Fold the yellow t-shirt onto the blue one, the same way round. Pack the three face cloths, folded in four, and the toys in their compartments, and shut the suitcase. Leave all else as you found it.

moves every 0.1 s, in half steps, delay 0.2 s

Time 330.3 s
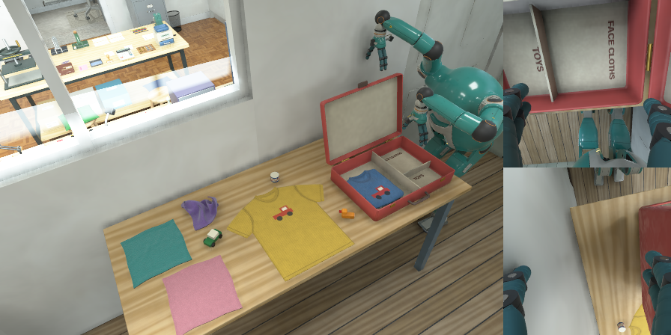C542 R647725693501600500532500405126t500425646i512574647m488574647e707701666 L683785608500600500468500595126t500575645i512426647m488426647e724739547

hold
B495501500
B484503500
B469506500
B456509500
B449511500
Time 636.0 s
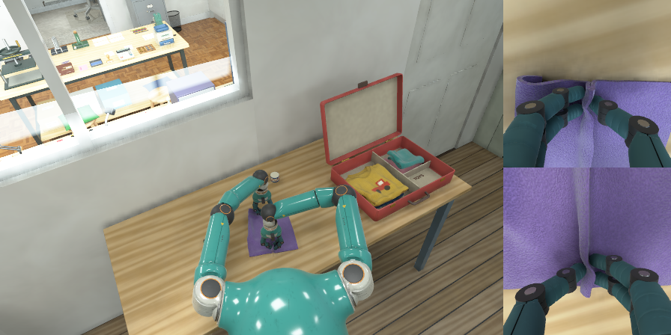C542 R491829478500600500599500516003t500491646i512510647m488512646e563747474 L483828531500600501599500516004t500511646i512490647m488489647e446756468

Rm500494500 Lt500487494i500510495m500511495
L502506500t500476487i500519490m500519490
Rt500505498i500497499m500496498 Lt500469481i500525487m500525487
Rt500516492i500488495m500488494 L500506500t500471482i500524487
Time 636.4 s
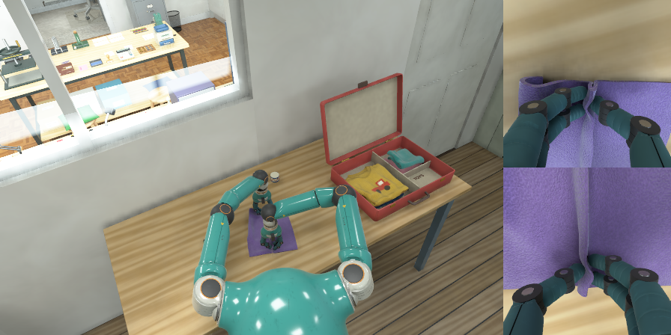C542 R492829478500600500599500516003t500489645i512509646m488508647e563747474 L483828531500600501599500516001t500510646i512492647m488492647e446756468

Rt500526485i500480490m500480489 Lm500523488
Rt500528483i500478489m500478488
R500506500 L500508500
hold
R500506500
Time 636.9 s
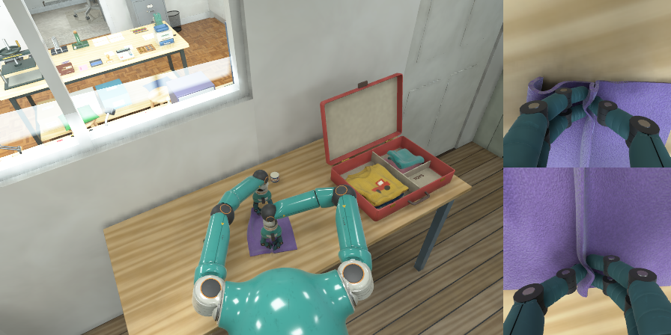C542 R492829478500600500599500516000t500492644i512507645m488506646e563747474 L483828532500600501599500516000t500509645i512493646m488494646e446756468

R500508500
hold
hold
hold
L498508500
R500506500
hold
hold
hold
hold
R500508500
hold
hold
R500506500
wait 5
R500486502 L498488500498500500500
R500466502 L498470500
R498452502 L500458500m500522488
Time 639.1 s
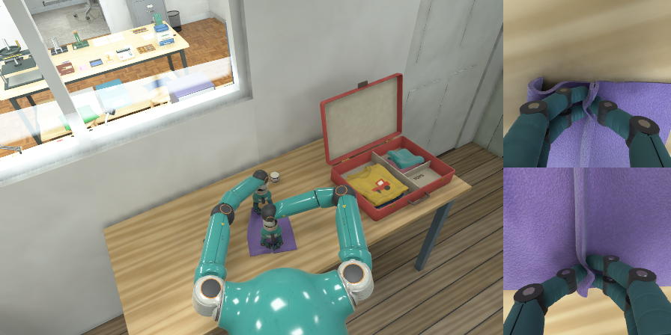C542 R492829478500600500599500516000t500492644i512507645m488506646e563747474 L483828531500600501599500516000t500509645i512493646m488494646e446756468

R500450498 L500454498498498500500
R500450500 L500454498
R500450502 L502454500
R500452500 L500454500
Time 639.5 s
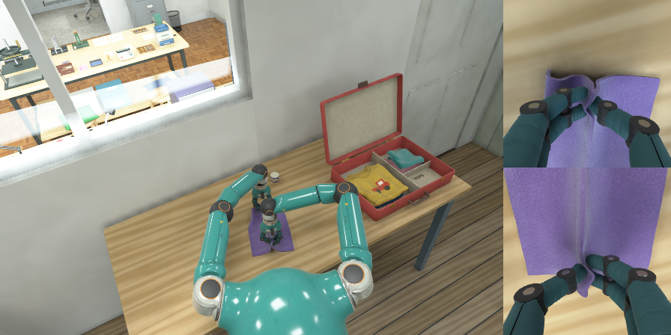C542 R491819479500600500599500516000t500492644i512507645m488506646e564743473 L483819531500600499599500516000t500509645i512493646m488494646e446752468

R500452500 L500454500
R500452500 L500454500
R500452500 L500452500
R500452500e501468490 L500452500
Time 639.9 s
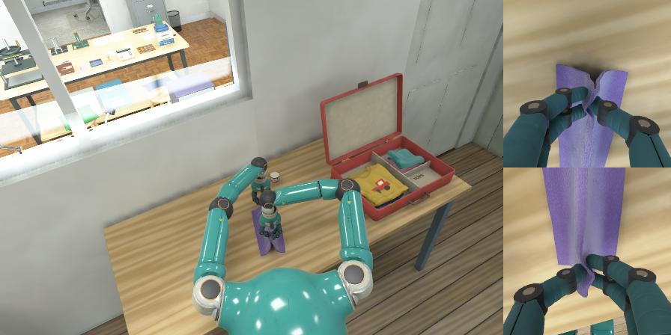C542 R492806479500600500599500516000t500492644i512507645m488506646e565736472 L483807531500600499599500516000t500509645i512493646m488494646e447746467

R500452500 L500450500
R498452498 L500450500
R500456498 L500454500
R500472500 L500472500
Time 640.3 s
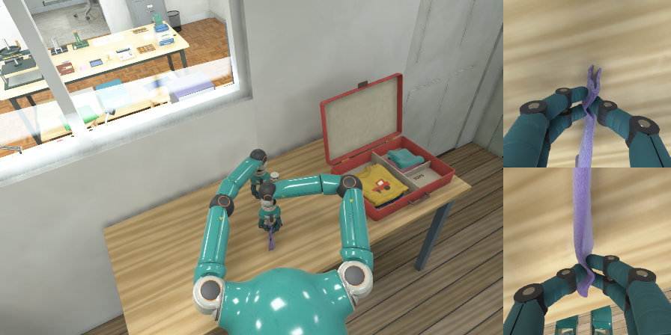C542 R492797479500600500599500516000t500492644i512507645m488506646e566731470 L483797531500600499599500516000t500509645i512493646m488494646e448742466

L500492500
hold
hold
hold
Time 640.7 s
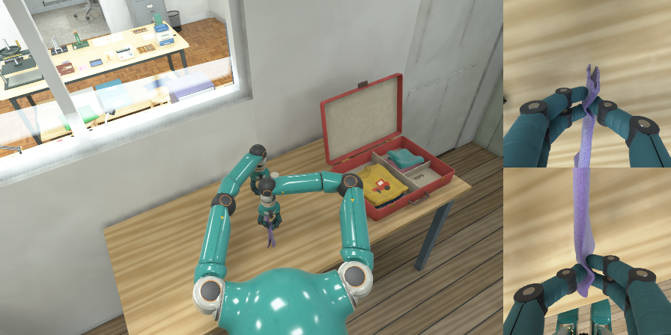C542 R491792479500600500599500516000t500492644i512507645m488506646e566728469 L483792531500600499599500516000t500509645i512493646m488494646e450739465

hold
hold
hold
hold
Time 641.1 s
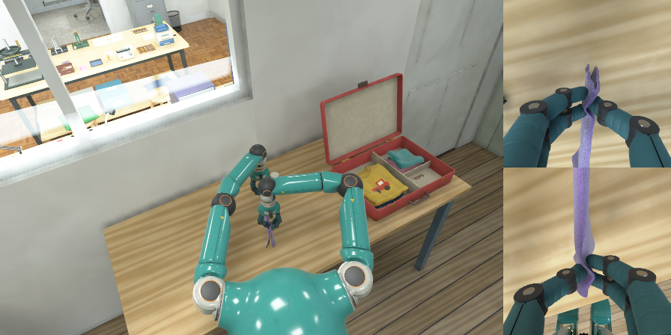C542 R491792479500600500599500516000t500492644i512507645m488506646e566728469 L483792531500600499599500516000t500509645i512493646m488494646e450739465

L500500500
hold
hold
hold
